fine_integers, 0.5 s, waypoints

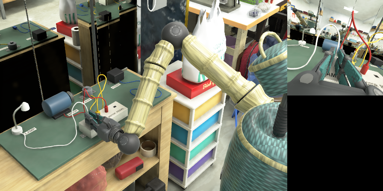R 781 -30 89, 94 -34 0, -34 -94 0, 11. Base. Camera 95 990 1059, 32 -75 -58, -92 -40 1
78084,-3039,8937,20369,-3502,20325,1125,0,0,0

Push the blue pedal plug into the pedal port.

77970,-3015,9010,20403,-3497,20316,2743,-13,1,0
